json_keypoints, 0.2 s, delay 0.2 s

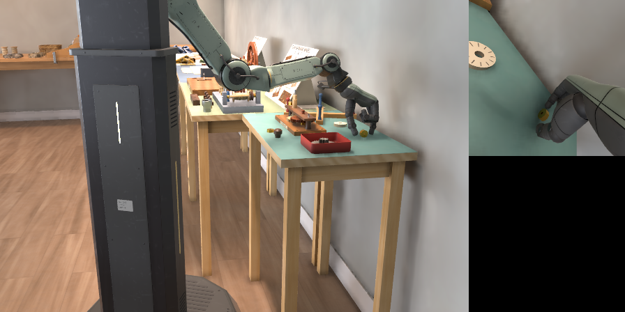R 408 -618 825, -28 -14 -95, 45 -89 0, 24, tips 19 26 149, 20 86 150, 8 52 89, -13 49 79. Base. Camera -1243 -601 1216, 92 25 -29, 26 -97 -1
{"arm": {"points": [442.3, -600.7, 938.5, 398.5, -597.9, 824.7, 418.3, -637.4, 824.6], "thumb": [19.0, 25.9, 148.7], "index": [19.8, 86.1, 149.9], "middle": [7.7, 52.3, 89.3], "ring": [-13.4, 48.6, 79.3]}, "base": [0.0, 0.0, 0.000]}

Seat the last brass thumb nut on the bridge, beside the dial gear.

{"arm": {"points": [473.3, -584.7, 919.4, 401.4, -596.9, 821.6, 421.6, -636.3, 821.7], "thumb": [19.1, 25.5, 148.9], "index": [19.6, 86.2, 150.4], "middle": [7.5, 52.7, 89.4], "ring": [-13.4, 48.5, 79.4]}, "base": [-0.1, 0.0, 0.000]}
